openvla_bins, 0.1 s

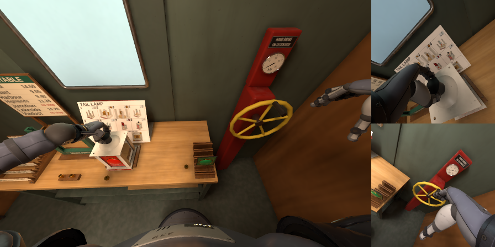R 387 -14 324, 0 65 76, -5 -76 65, 96, tips 15 -12 123, 21 106 124, 4 106 125, -13 107 122, -28 104 102. L -403 71 619, -6 61 79, 5 79 -61, 33, tips 15 -24 124, 24 -72 125, 6 -72 125, -11 -43 56, -22 -42 51. Base. Camera 770, 0 -65 -76

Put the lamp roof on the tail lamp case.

128 128 128 128 128 128 255 128 128 128 128 128 128 128 128 128 128 128 128 128 128 128 128 129 129 128 128 128 50 128 128 128 128 128 128 128 128 128 128 128 128 128 128 128 128 128 128
